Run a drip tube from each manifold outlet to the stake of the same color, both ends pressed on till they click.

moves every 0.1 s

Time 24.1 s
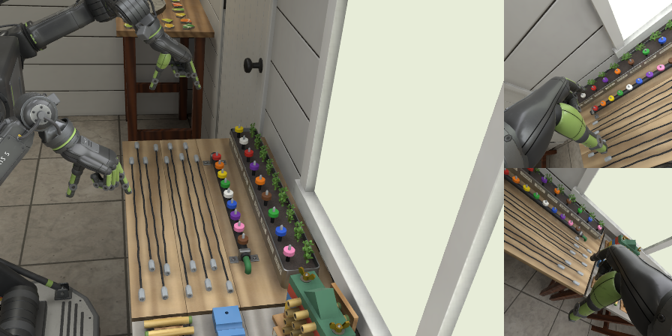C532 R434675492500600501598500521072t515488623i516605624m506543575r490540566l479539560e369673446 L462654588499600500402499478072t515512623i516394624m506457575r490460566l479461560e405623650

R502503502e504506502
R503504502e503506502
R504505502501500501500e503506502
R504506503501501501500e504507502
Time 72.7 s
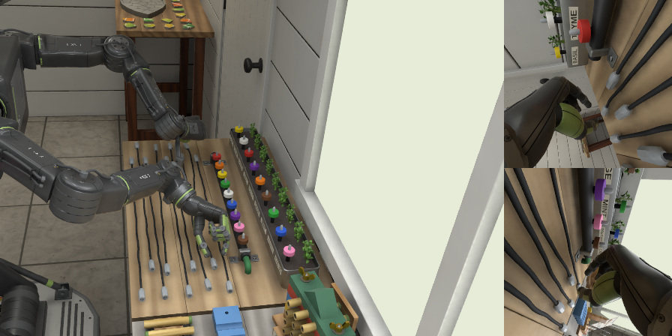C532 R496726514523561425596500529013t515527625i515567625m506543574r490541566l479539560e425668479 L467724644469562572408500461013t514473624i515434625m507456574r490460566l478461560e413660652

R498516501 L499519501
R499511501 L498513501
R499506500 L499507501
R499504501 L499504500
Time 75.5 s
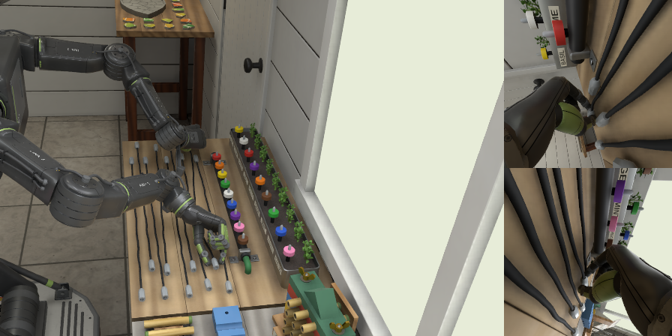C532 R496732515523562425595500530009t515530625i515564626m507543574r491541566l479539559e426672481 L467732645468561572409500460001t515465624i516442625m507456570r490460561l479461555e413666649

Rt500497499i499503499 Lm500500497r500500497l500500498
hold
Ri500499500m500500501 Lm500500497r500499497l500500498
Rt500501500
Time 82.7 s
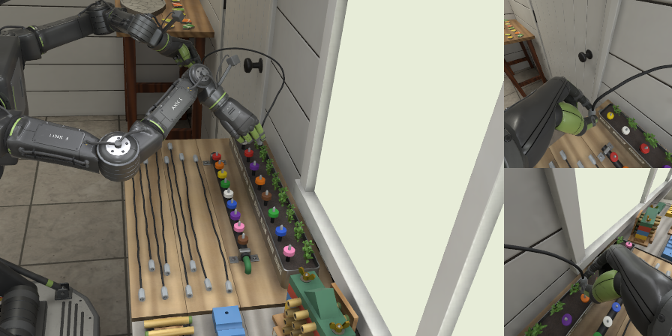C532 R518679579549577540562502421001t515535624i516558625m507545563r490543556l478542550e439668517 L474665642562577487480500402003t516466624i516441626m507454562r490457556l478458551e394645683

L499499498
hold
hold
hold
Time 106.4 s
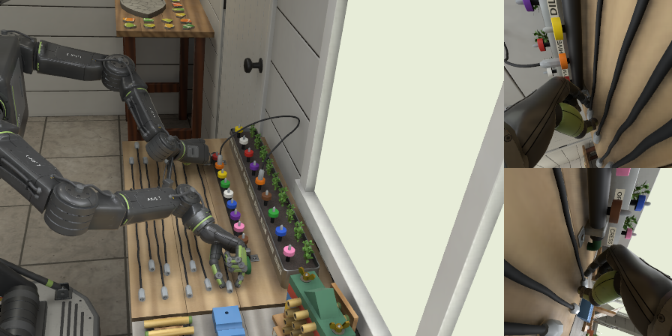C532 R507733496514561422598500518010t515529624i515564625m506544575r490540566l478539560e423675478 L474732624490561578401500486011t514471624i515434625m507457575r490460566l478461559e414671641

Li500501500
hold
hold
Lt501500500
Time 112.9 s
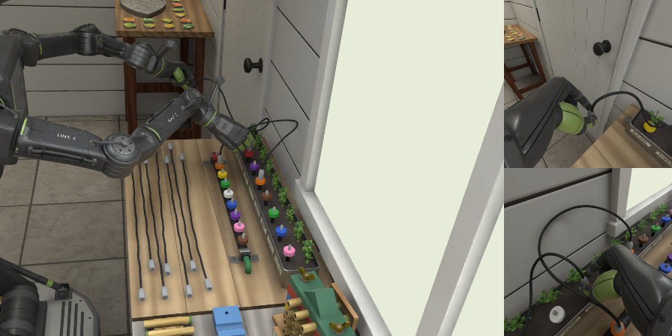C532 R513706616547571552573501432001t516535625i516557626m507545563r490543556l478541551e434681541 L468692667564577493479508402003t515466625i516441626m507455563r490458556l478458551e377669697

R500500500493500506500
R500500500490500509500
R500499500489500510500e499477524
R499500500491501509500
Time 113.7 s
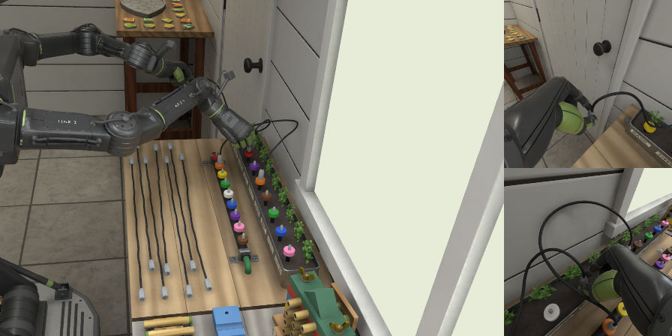C532 R513707616536585539573500432000t518536624i516558626m507545563r490543556l478541551e434671549 L468692667564577493479508402003t515466625i516441626m507455563r490458556l478458551e377669697

R497510498
hold
hold
hold
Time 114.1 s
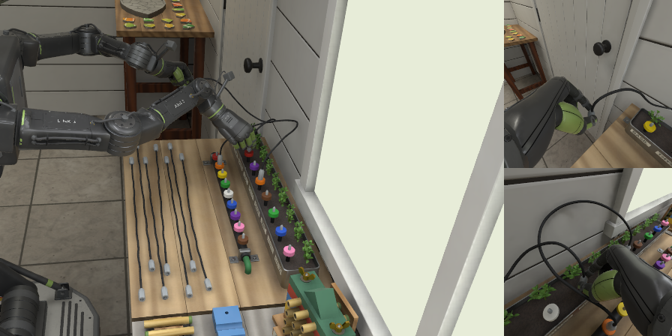C532 R513707616536585539573500432000t519536624i516558626m507545563r490543556l478541551e434671549 L468692667564577493479508402003t515466625i516441626m507455563r490458556l478458551e377669697

hold
R496511499
R496514499e499502502
R496515499e499501501 L500499499
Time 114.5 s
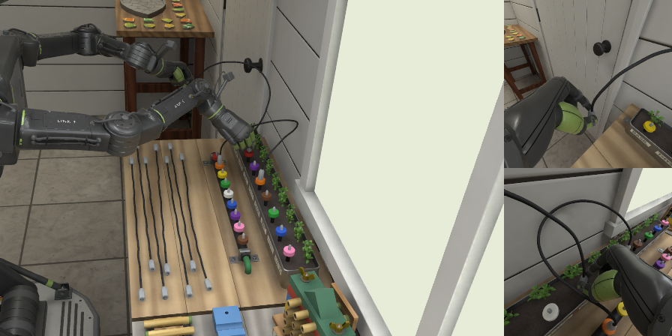C532 R512707616537585539573500432000t520536624i516558626m507545563r490543556l478541551e434671549 L468692667564577493479508402003t515466625i516441626m507455563r490458556l478458551e377669697

R496515500e499501503
hold
R497512500
hold
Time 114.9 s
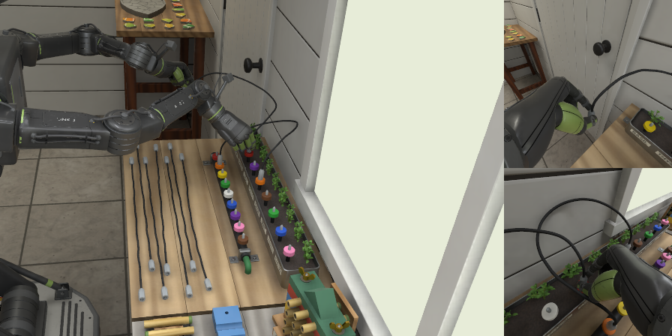C532 R512708616537585539573500432000t520536624i516558626m507545563r490543556l478541551e434670549 L468692667564577493479508402003t515466625i516441626m507455563r490458556l478458551e377669697

hold
hold
hold
R497504500t500535482i508464480 L504500492
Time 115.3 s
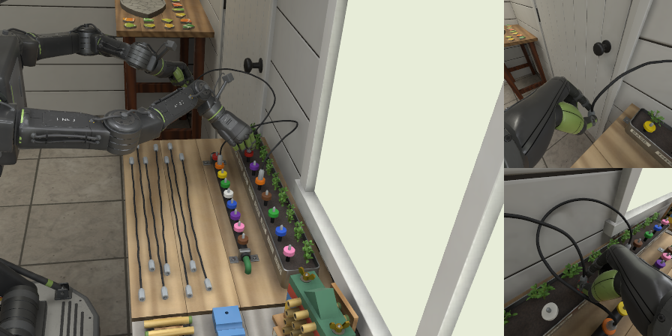C532 R512708616537585539573500432000t520536624i516558626m507545563r490543556l478541551e434670549 L468692667564577493479508402003t515466625i516441626m507455563r490458556l478458551e377669697

R498498501t498526489i505473487m500500502r500499502l500500501e500490502 L507502485
R498497501t496506497i501493496m500499504r500499504l501499503 L511504478499500500500
R496496499t496492500i500508499m500497508r500497507l501498507 L512504472
R491490493t496489500i499510499m500499508r500498508l500499504 L512504469
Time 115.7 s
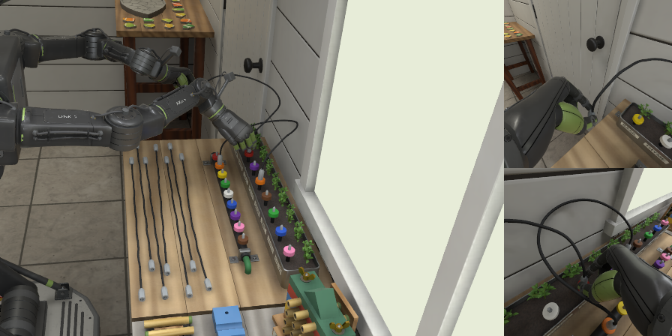C532 R512708616535586538573501432002t519535624i516559626m507544566r490542559l479541553e435667549 L472694660564577492479507402003t515466625i516441626m507455563r490458556l478458551e385671692

R486481485t496488500i499510500r500499505l500499502 L513505470499499500500e524502480
R482474474t498494500i499505500m499501503r500500502l500500502 L513504469
R481471465t500499500i500501500m499500502r500500501 L514504469
R486473458i500499500 L514505470
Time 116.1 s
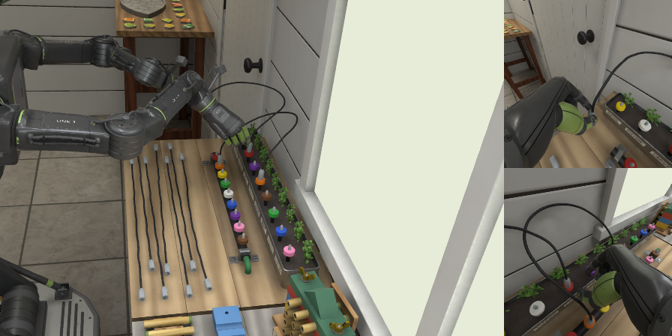C532 R506700609535585538573500432017t515524624i515569625m506544573r490540565l479539558e439665534 L477696647563577492480506402003t515466625i516441626m507455563r490458556l478458551e394673682

R491476454m500500501l500500501e505491454 L514506471499500500500
R493478452l500500501e502491454 L514506471
R493478451500500501500e499492455 L514506471
R493478451e496492456 L513509472
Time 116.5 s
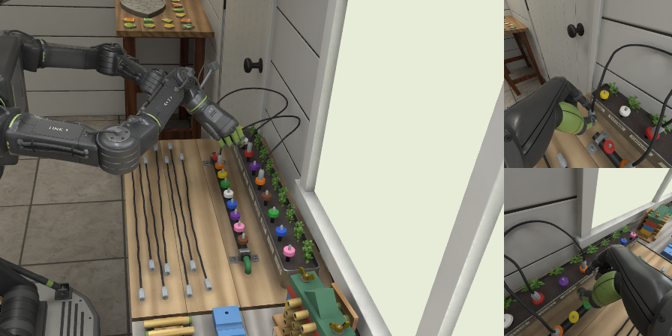C532 R502689586535585538573501432016t515526624i515569625m506543574r490540566l478539559e439661513 L485700632563577491480505402003t515466625i516441626m507455563r490458556l478458551e402675671

R493478453 L511513474499501500500
R494480457 L509516478
R494483462 L507517484
R495487472 L505514489
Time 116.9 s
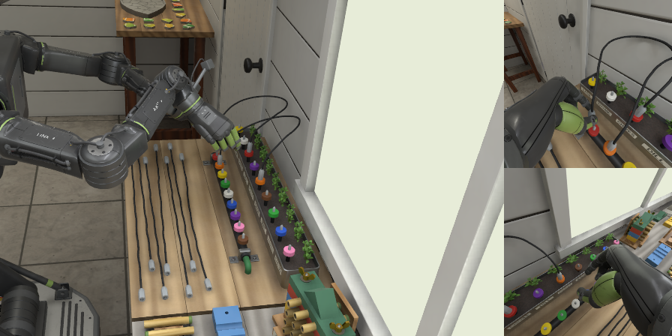C532 R499680567535585538573501432016t515526624i515569625m506543574r490540566l478539559e435659496 L489707622563577490479504402003t515466625i516441626m507455563r490458556l478458551e406678662

R497491482 L503509493
R498494492 L501504497
R498497498
hold
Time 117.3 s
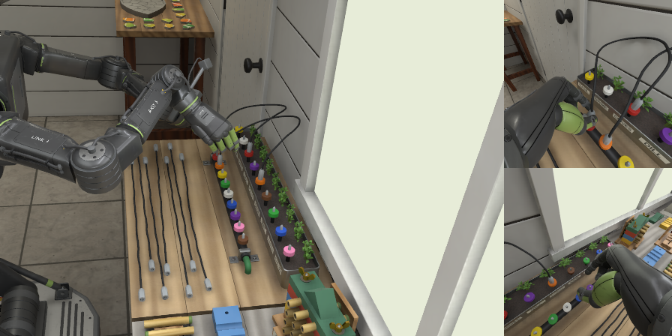C532 R498678562535586538573501432016t515526624i515569625m506543574r490540566l478539559e433658492 L490709620563577490479504402002t515466625i516441626m507455563r490458556l478458551e407680659

hold
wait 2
L498498501
L498498502
Le501496501
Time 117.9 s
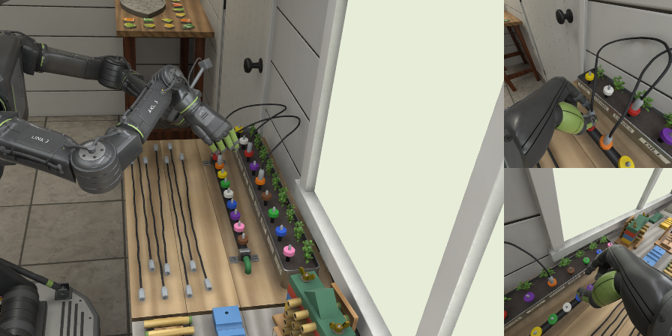C532 R498678562535586538573501432016t515526624i515569625m506543574r490540566l478539559e433658492 L490709620563577490479504402002t515466625i516441626m507455563r490458556l478458551e406679660

L499499501
hold
hold
L499503500501500501500t501485495i502513496r500499500
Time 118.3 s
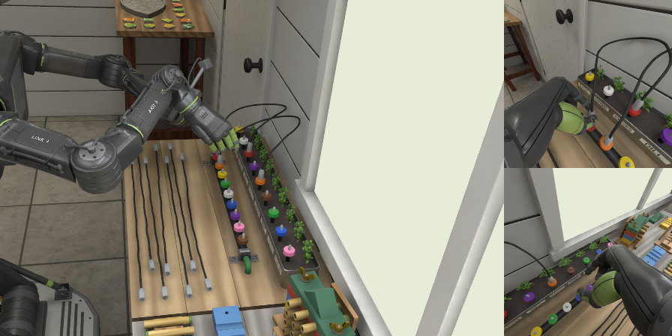C532 R498678562535586538573501432016t515526624i515569625m506543574r490540566l478539559e433658492 L490709620563577490479504402002t515465625i516441626m507455563r490458556l478458551e407678660

L500507500502500503500t502482493i503516494
L500507500i503517494
L499505500501500502500t501482493
L498505501i503518494
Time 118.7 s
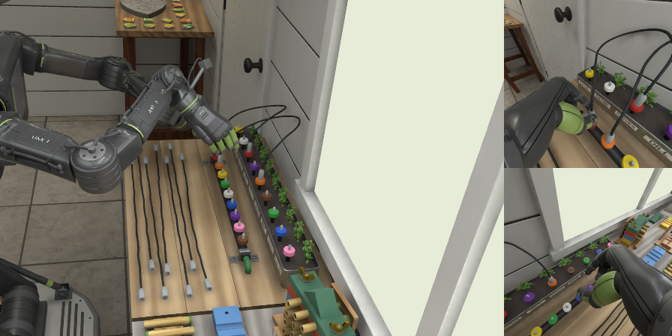C532 R498678562535586538573501432016t515526624i515569625m506543574r490540566l478539559e433658492 L490713620560579492479506402001t516464624i516441626m507455563r490457556l478458551e407679658

L498504501
L499504501
L499504501
Lt502481493i503521492m500500499
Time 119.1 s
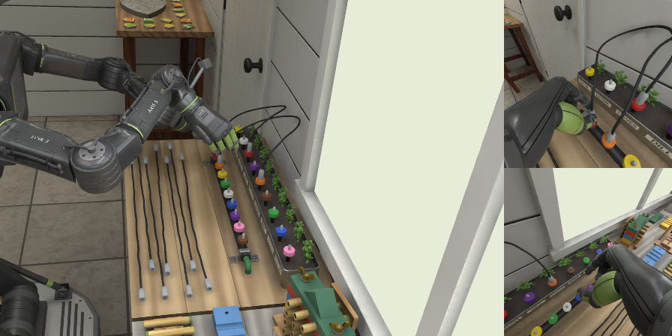C532 R498678562535586538573501432016t515526624i515569625m506543574r490540566l478539559e433658492 L490714620560579492479506402001t516464624i517441627m507455563r490457556l478458551e407680658

Lt502478491i503524489
Lt503475489i503528487
L499501501t503471487i502530485
Lt504468485i504533483r500500499
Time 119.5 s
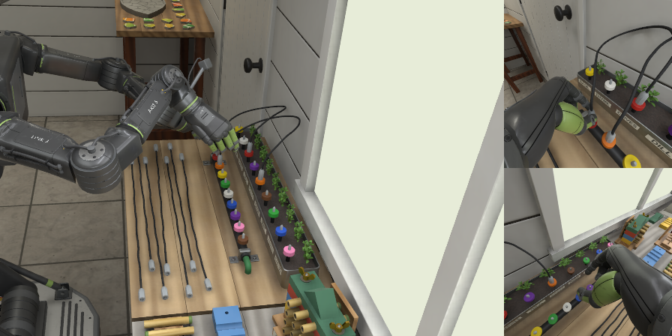C532 R498678562535586538573501432016t515526624i515569625m506543574r490540566l478539559e433658492 L490714620560579492479506402001t516464624i516442626m507455562r490457556l478458551e407680658

Lt505465482i508535481
hold
L499501500500500504500
L500501499500500509500
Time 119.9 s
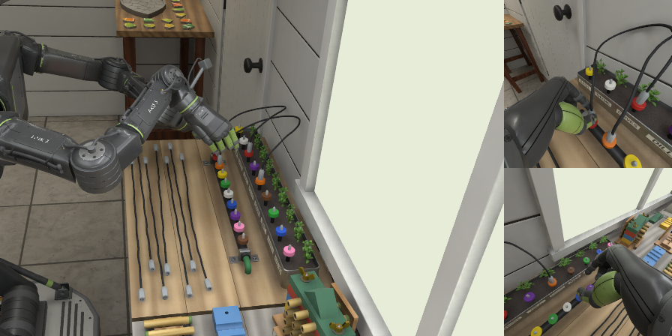C532 R498678562535586538573501432016t515526624i515569625m506543574r490540566l478539559e433658492 L490714620559580492479506402000t516463624i516441626m507455562r490457556l478458551e407680658

L500501498501500511500
L500501498501500512500
L499503498501500509500
L498506498500500505500
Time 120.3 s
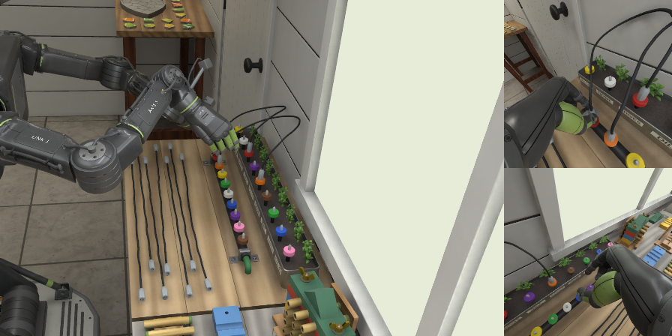C532 R498678562535586538573501432016t515526624i515569625m506543574r490540566l478539559e433658492 L491714620546588494479505402000t517463624i516441626m507455562r490457556l478458551e409677653

L497510498
L496512498
L496513498
Lt501466482i507536480
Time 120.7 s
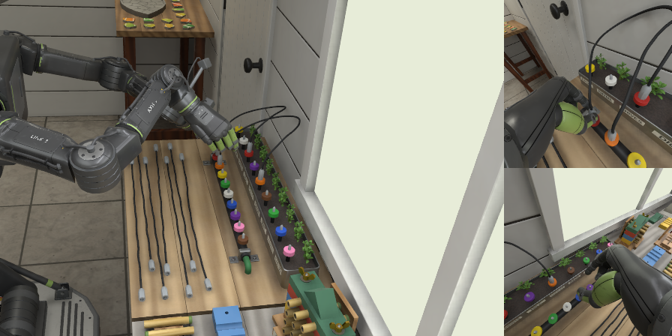C532 R498678562535586538573501432016t515526624i515569625m506543574r490540566l478539559e433658492 L490715620547588494479505402000t519463624i516441626m507455562r490457556l478458551e409678653

Lt502467483i508537479
hold
R500499500
hold
L497513496
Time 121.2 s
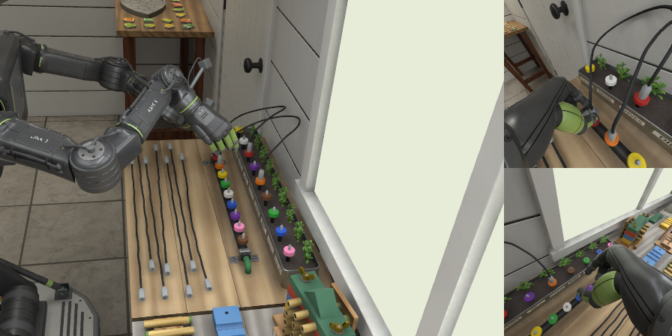C532 R498678562535586538573501432016t515526624i515569625m506543574r490540566l478539559e433659492 L490715620547588494479505402000t519463624i516441626m507455562r490457556l478458551e409678653

L496515495
L496516495
L497515496
L497515496
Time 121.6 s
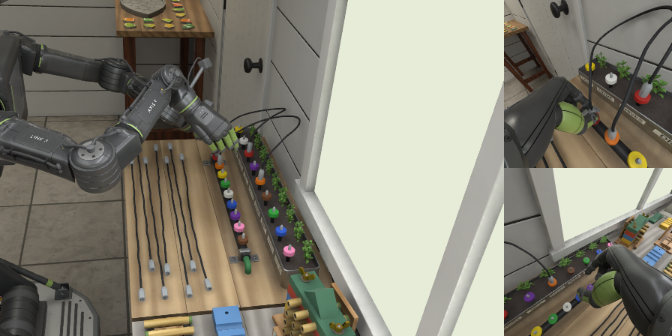C532 R498678562535586538573501432016t515526624i515569625m506543574r490540566l478539559e433658492 L490717620547588495479505402000t519463624i516441626m507455562r490457556l478458551e409679653

hold
hold
hold
R498504492496498501500t500501500i500499500 L497505497t500470485i506533482e501498499
